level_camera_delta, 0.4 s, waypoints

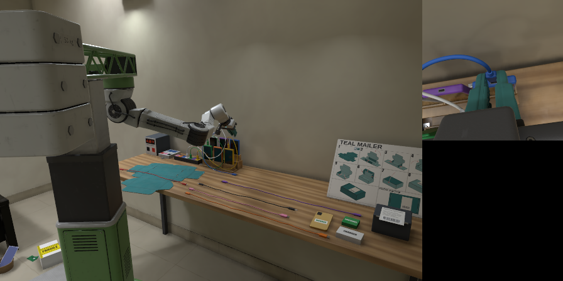R 132 390 1716, 42 71 57, 81 0 -59, 12. Base. Camera 626, -1 25 97, 100 3 0

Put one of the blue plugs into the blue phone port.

R498507502500500500488
